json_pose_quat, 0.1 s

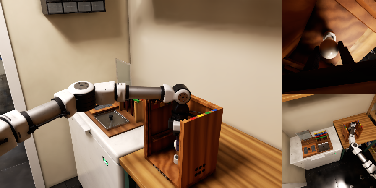R 839 -306 953, -1 -1 -100, -93 -37 1, 43. Base. Camera 103 -623 1504, 77 52 -38, 55 -83 -3
{"arm": {"position": [0.839, -0.306, 0.953], "rotation": [0.009, 0.828, -0.561, 0.000], "gripper": 0.043}, "base": [0.000, 0.000, 0.000]}

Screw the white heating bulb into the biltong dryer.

{"arm": {"position": [0.838, -0.307, 0.951], "gripper": 0.040}}
